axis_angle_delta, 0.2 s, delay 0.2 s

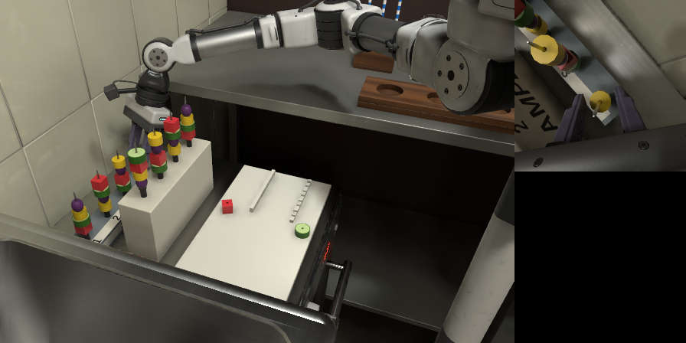R 825 206 95, 2 38 -93, 100 -4 0, 37. Base. Camera 54 607 664, 57 -57 -59, -70 -71 1

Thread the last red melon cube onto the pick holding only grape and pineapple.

position: 0.0 0.0 5.3; rotation: -0.61 -0.74 0.27 0.1; gripper: 3.2
base: 0.0 0.0 0.0
